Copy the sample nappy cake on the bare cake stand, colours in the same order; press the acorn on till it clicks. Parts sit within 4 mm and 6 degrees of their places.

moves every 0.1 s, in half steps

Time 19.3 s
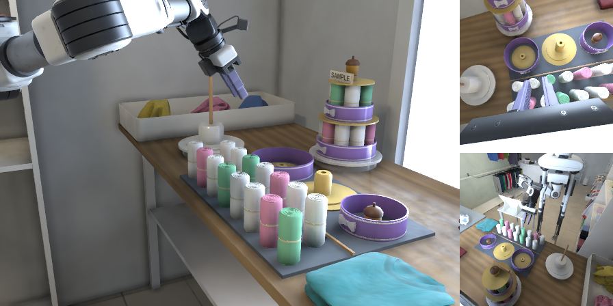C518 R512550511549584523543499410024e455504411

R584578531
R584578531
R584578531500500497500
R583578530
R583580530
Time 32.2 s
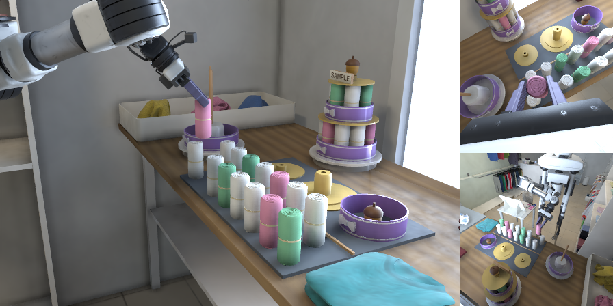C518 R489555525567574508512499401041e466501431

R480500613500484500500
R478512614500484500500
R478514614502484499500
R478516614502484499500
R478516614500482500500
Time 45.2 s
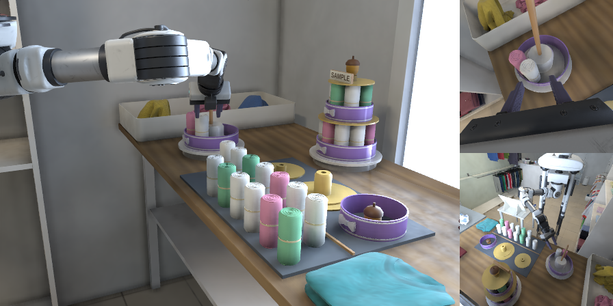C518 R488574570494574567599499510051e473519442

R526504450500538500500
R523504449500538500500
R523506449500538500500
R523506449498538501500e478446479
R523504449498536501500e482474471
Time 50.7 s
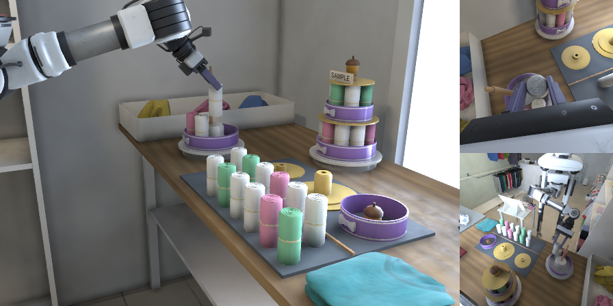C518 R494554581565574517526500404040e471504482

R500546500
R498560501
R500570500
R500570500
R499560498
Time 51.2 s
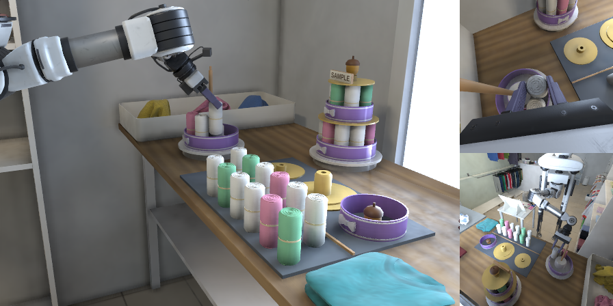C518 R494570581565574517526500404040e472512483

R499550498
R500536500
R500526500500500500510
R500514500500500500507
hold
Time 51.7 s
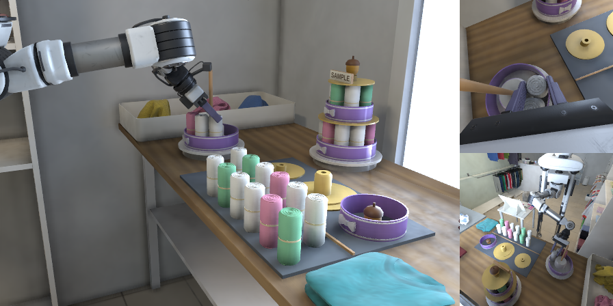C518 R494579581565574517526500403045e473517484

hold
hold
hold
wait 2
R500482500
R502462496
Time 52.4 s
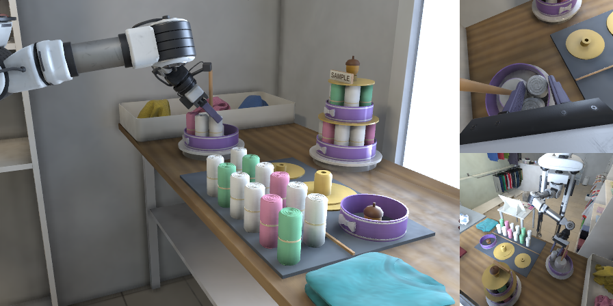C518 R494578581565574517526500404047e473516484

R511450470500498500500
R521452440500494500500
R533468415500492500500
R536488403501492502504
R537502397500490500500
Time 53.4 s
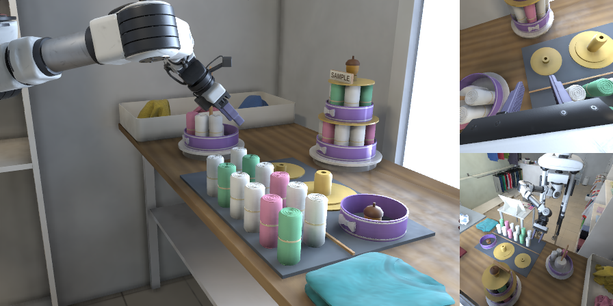C518 R509571539562574526540499408051e469509435

R537510397500492500500e457502398
R539510396500490500500e450502403
R539510396500490500500e445500406
R538510394500490500500
R536510396500490500500
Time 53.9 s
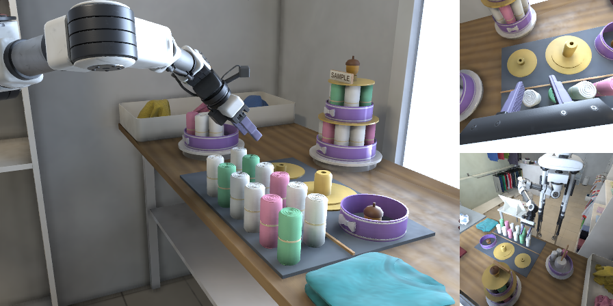C518 R518573515560574531546499411051e456509410

R539510396500490500500
R539510396500490500500
R539508396500490500500
R537508397500492500500e449486460
R535508404500492500500e458490469
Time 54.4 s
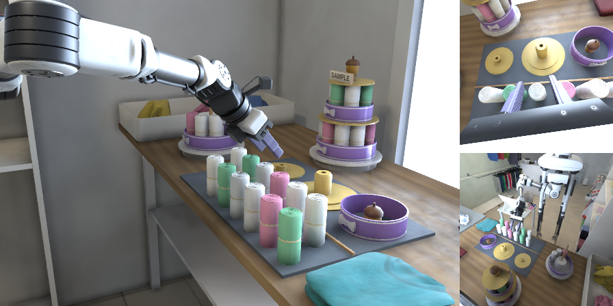C518 R529575485557574536554499416051e442508395

R527508424500494500500
R519506447500494500500
R510504473
hold
hold
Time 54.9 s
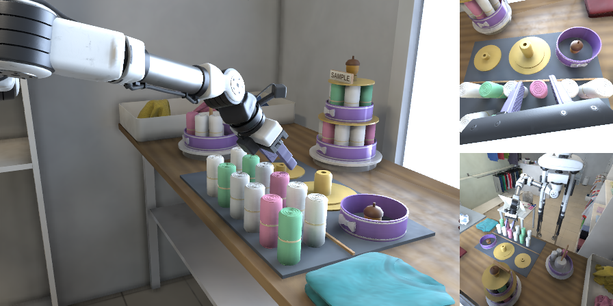C518 R533577473555574538558499418051e437509391

hold
hold
R501510502
R503522500
R503532500
R501534502
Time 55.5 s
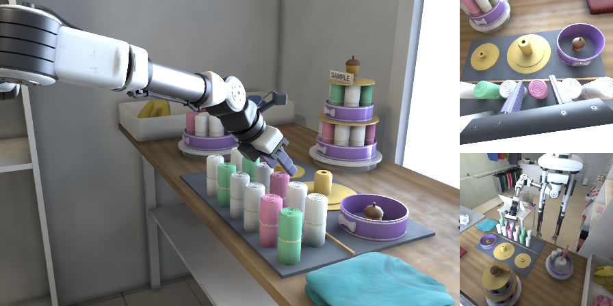C518 R534581474555574538558499418051e438511391

R498532501
R500526500
R500516500
hold
hold
R500500500498500501479
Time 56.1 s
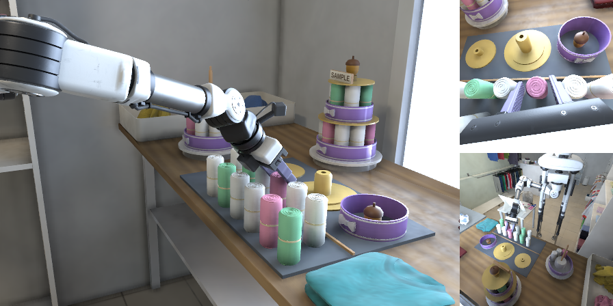C518 R534586474555574538558499418051e439515391

hold
hold
hold
hold
hold
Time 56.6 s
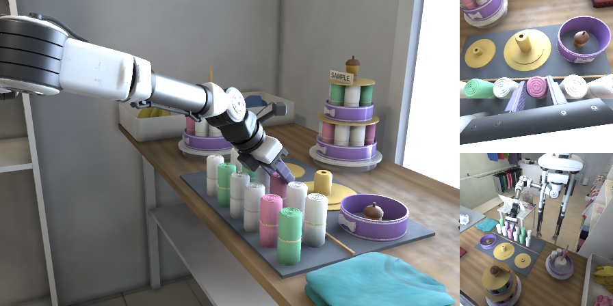C518 R534586474555575537558498418040e439514392

hold
hold
R500480500
R500458500
R502428499
R500408500
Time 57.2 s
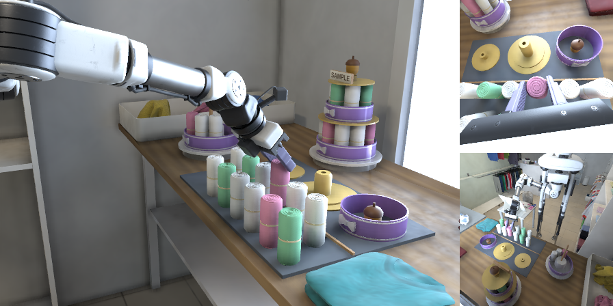C518 R534576474555575537558498418040e438510392

R499394508
R495394523500498500500e490462507
R488408553500496500500e507482513
R481430577500494500500e522488521
R474454597500492500500e539506527
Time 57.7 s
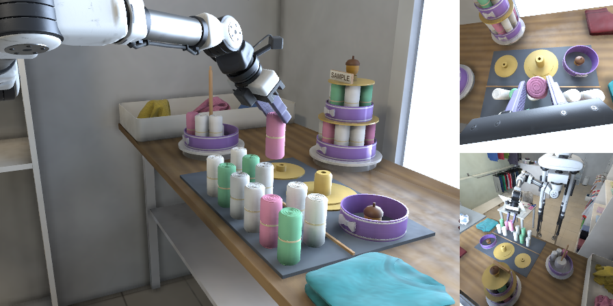C518 R530553486554575539560498420040e438501394

R472472606500490500500e546508533
R470488610502490499500e549500544
R470492610502490499500
R470494610500490500500
R470494610500490500500e556516558
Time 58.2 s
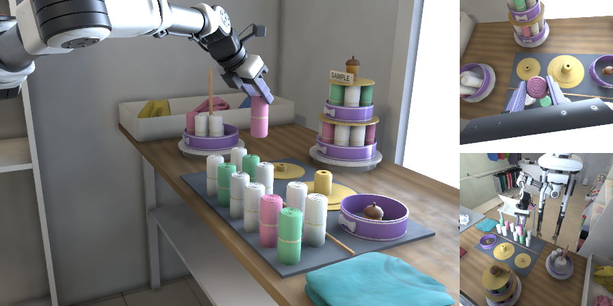C518 R523550514550575544567498426040e450500406

R471494611500490500500e557520563
R471494611500490500500e552512566
R469492611500490500500e546494575
R469494611502490499500e541492579
R470494610502490499500
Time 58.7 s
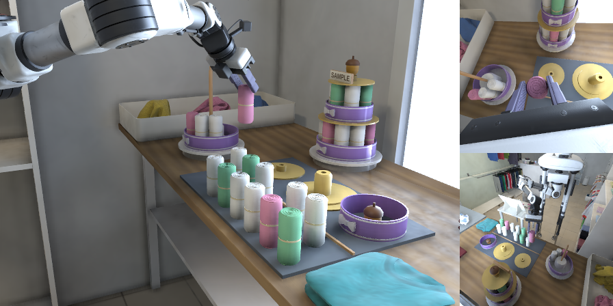C518 R515548542546574548573499432040e463502424

R470494610500490500500
R470494610500490500500
R469494611500490500500
R469496611500490500500
R469496611500490500500
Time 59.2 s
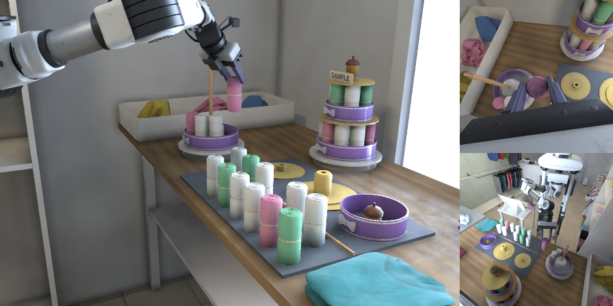C518 R507547571541575552579499439040e470501447

R471500607502492499500
R472506599502492499500
R480520568
R491528536500496500500
R498522511
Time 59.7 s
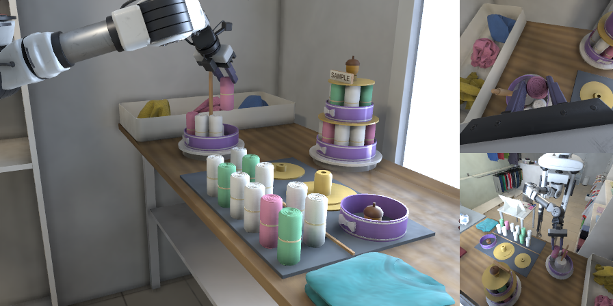C518 R502551589539574554582499443040e473504466

hold
hold
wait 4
R502498499
hold
hold
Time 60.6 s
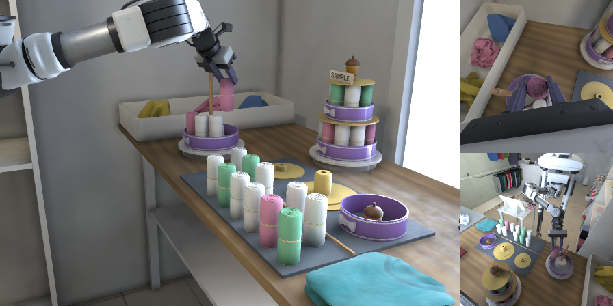C518 R502551588539574554582499443040e473505466

hold
R499508498503500500500
R496518498504500499500
R499528498
R498532501
R498546501
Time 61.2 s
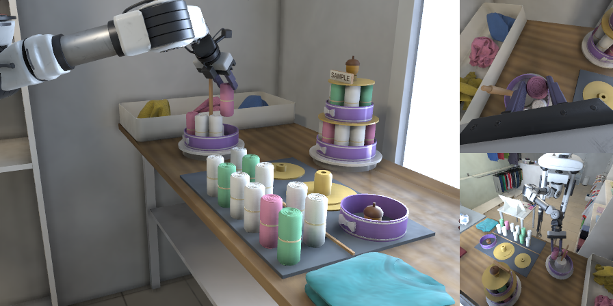C518 R502556588539573556582500443040e474507465

R498562501
R500570500e505526504
R500570500e505526507
R499562498e505530504
R499552498
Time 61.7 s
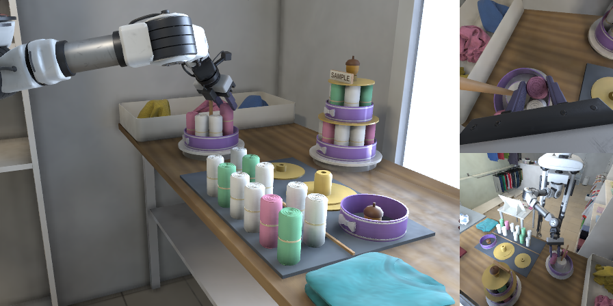C518 R502572588539573556582500443040e475515466

R500538500
R500526500500500500510
R500514500500500500507
hold
hold
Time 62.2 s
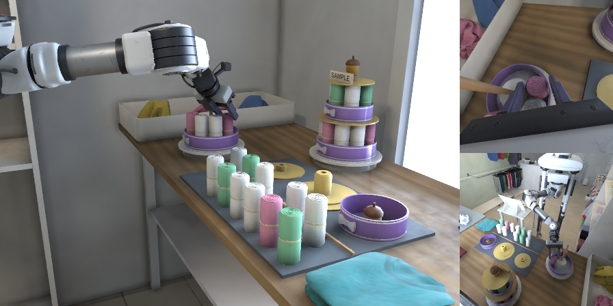C518 R502578588539573556582500443050e476518467

hold
hold
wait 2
R500482500
R501464494
R505452469500504500500
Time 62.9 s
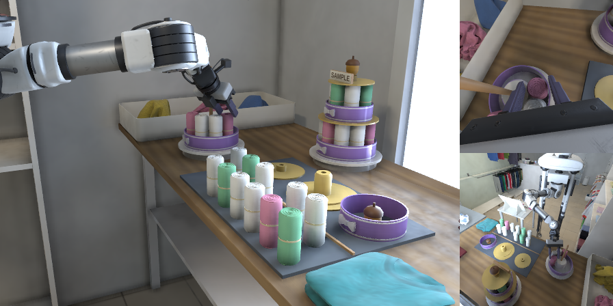C518 R502575588539573556582500443047e475516466

R509456437500510500500
R514472409500514500500
R513494395498516501504e488478415
R514510389498516501500e485486410
R514516389498516501500e482492412
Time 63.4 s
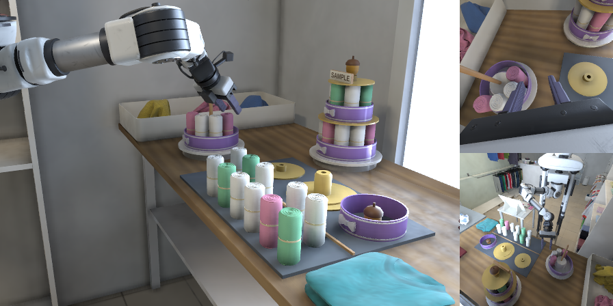C518 R505570566545573551575499434047e473510447

R514516389500516500500e478498410
R514516389500516500500e472498409
R514516389498516501500
R514516389498516501500
R514516392498516501500
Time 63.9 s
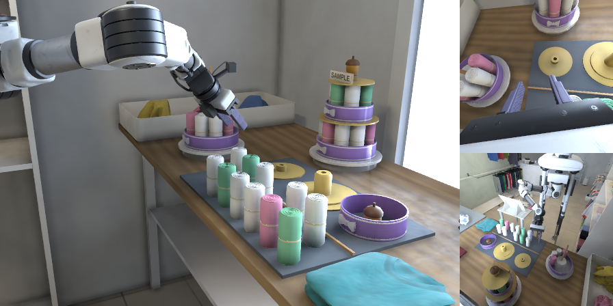C518 R509574537552574543565499424051e466510424

R513516397498516501500
R510512421498512501500e466496446
R508510445500508500500e476496466
R503506473500504500500
R502502489
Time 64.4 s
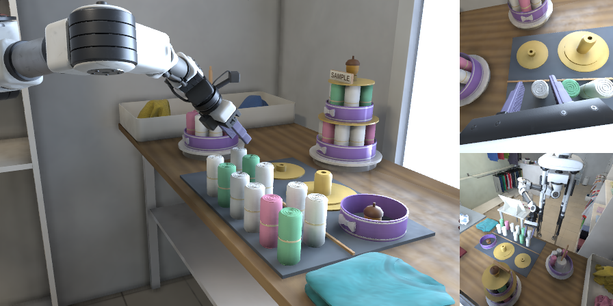C518 R511577519555574538558499418051e458511412

hold
hold
R501510502
R501520502
R500532500
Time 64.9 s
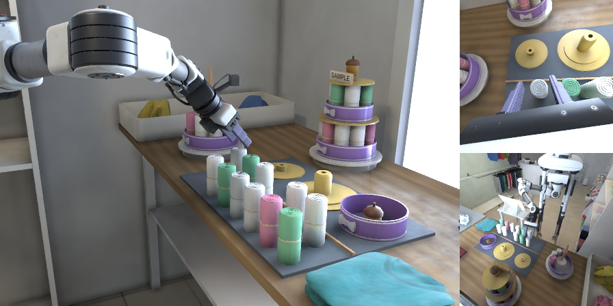C518 R511579519555574538557499418051e458512412

R500534500
R500532500
R500526500
R500518500
hold
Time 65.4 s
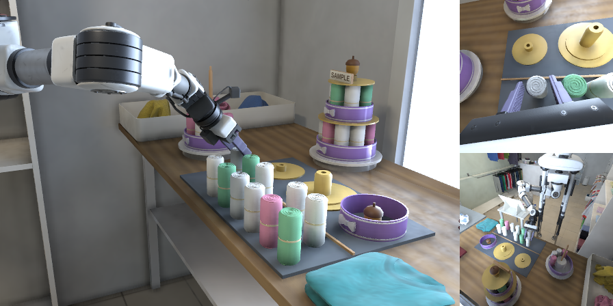C518 R512586519555574538557499418051e460518412

hold
R498498501500500500479
hold
R500500500
hold
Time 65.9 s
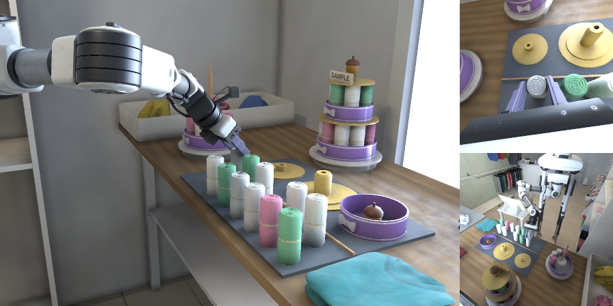C518 R511586519555574538558499418041e460518412

hold
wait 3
R500484503
R501466512499496498500e500466510
R497448541499484498500e506454523
R496442570500474500500e515452541
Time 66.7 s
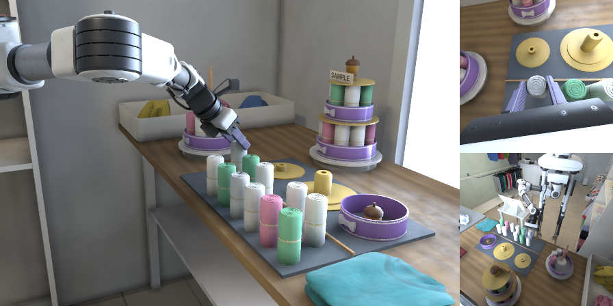C518 R511580523554574540561498421040e460513414

R493442591501466502500e520458552
R492446599500464500500
R492446602500462500500
R492448602500462500500
R492450602501462502500
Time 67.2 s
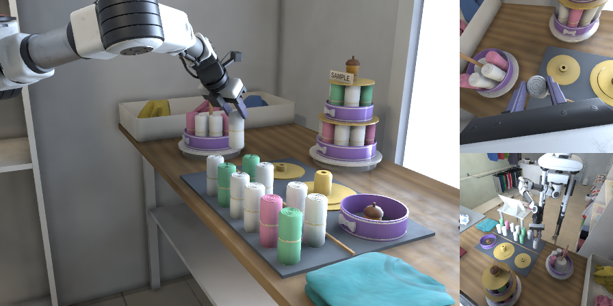C518 R509566547538575554583499444040e466504429

R492450602503462500500
R492450602502460499500
R490450600502460499500
R489450601500462500500
R490452600500462500500
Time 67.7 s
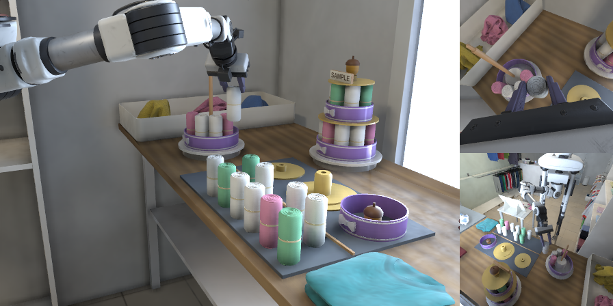C518 R507554571519574564596500471040e473509448

R490454600500462500500
R491460597502462499500
R490480593502466499500
R491504580502470499500
R493526549500482500500
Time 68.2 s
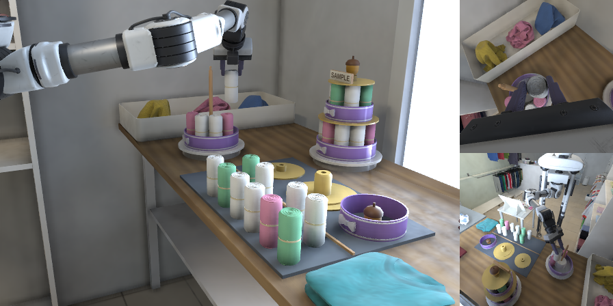C518 R504546597496574567600500506040e475516474

R497536517
R500526500
R500510497502500499500
hold
hold
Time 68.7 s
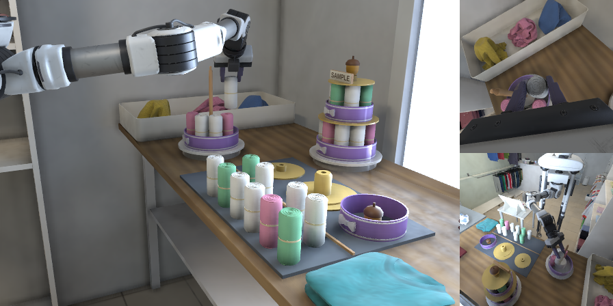C518 R504551599494574567600500509040e475520476

R502508499
R502518499
R502528499
R500534500
R500548500
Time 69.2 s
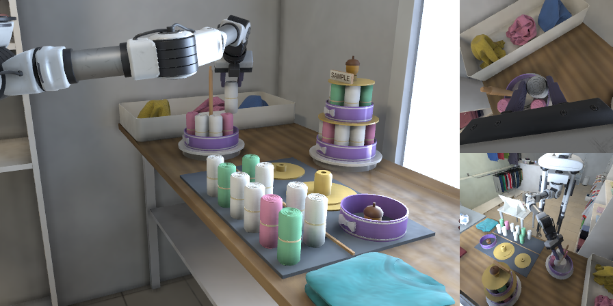C518 R504555599494574567600499509040e475522475

R500562500
R500570500
R500570500
R499562498
R500550497
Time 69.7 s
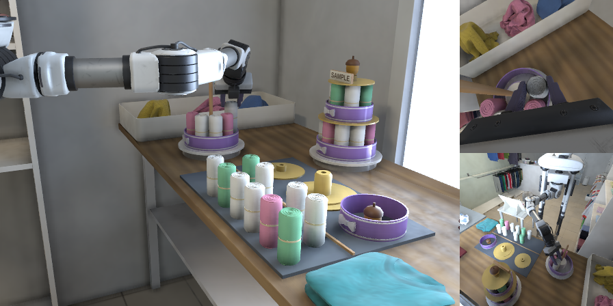C518 R504571599494574567600500509040e476530475

R502536499
R500526500500500500510
R498516501498500501507
R500506500
R500500500500500500500
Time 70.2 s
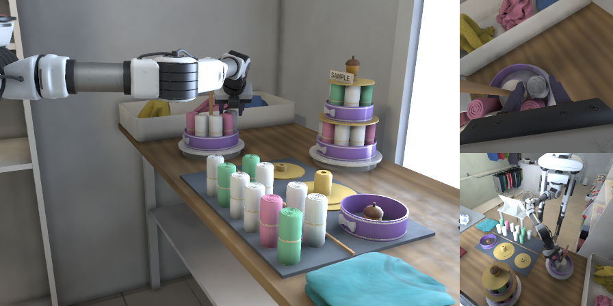C518 R504579599494574567600500509050e475533475

hold
hold
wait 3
R500480500
R501462494
R498450467500506500500
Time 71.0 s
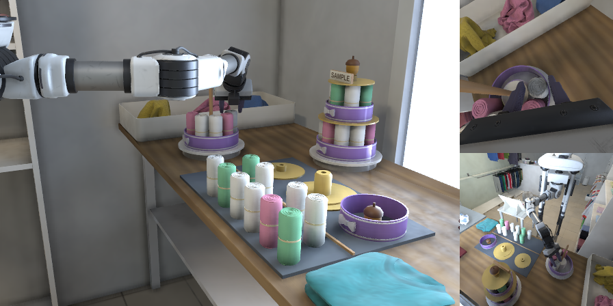C518 R504575599494574567600500509047e476532475

R496454432500512500500
R493470404500518500500
R491490391500520500504
R490506387500520500500
R491510384500520500500
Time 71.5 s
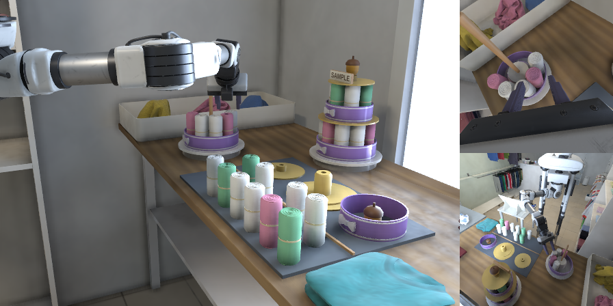C518 R502569576505574567600499494047e475523449

R491512384498522501500
R489512385498522501500
R489514385500520500500
R489512385500520500500
R491512384500520500500
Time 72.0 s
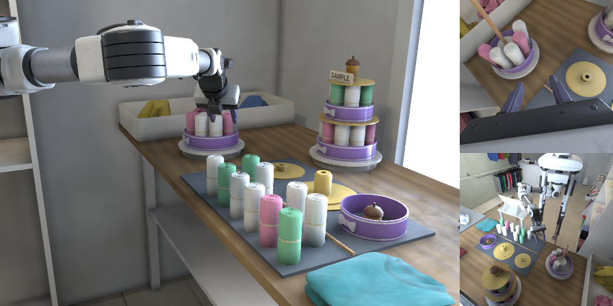C518 R500572549516574565597499477051e465517421

R492512385498520501500
R492512385498520501500
R490512387500522500500
R490512387500522500500
R490512394500520500500
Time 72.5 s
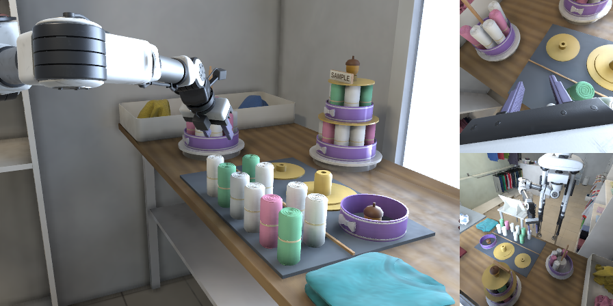C518 R498575517530574560590498457051e447514398

R494510416498514501500
R495508442498510501500
R496504471
hold
R500500500500500500500
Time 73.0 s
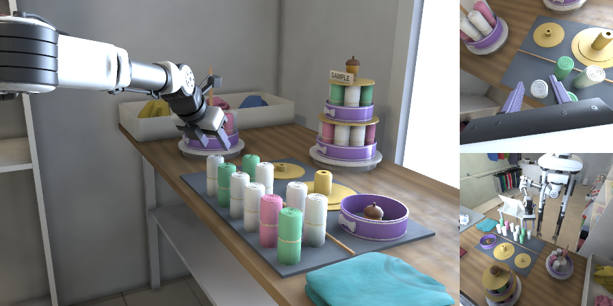C518 R496577503534575557587499450051e437514390

hold
hold
R501510502
R501522502
R501532502
R500534500
